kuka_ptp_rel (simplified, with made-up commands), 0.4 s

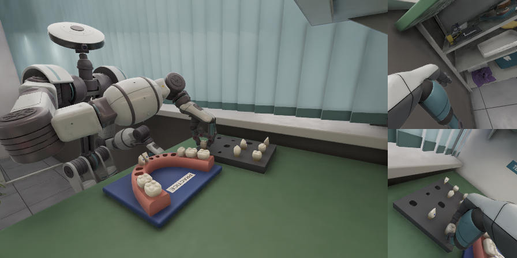R joints 88 40 -73 108 48 -88 68, 729 -107 1151, 0 0 -100, 100 -9 0, 10, tips 22 36 153, 24 79 154, 8 53 89. L joints -17 3 -12 141 -10 -77 11, 353 126 846, 0 0 -100, -100 0 0, 119, tips 21 14 152, 30 -130 154, 6 -130 154. Torso joints 553. Base. Camera 933 -763 1423, -33 89 -30, 94 34 -4

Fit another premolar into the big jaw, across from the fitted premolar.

R: PTP_REL {A1 2.67, A2 -0.15, A3 0.67, A4 -0.25, A5 2.68, A6 -1.70, A7 -0.73}
R: GRIP(0.0)
R: SET_middle({middle_x 0.1, middle_y 0.1, middle_z -3.8})
L: PTP_REL {A1 -0.12, A2 0.02, A3 0.00, A4 -0.10, A5 0.01, A6 0.08, A7 0.03}
